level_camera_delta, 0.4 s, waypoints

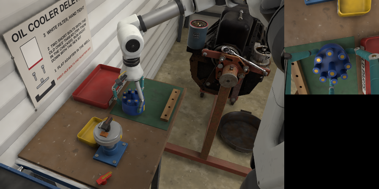R -38 687 690, 0 100 0, -49 0 87, 88, tips 0 -48 198, 43 26 199, -45 27 199. Camera 1572, 0 68 73, 100 0 0

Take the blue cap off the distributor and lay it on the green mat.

R499507500499500500485t500535493i451474485m550471485
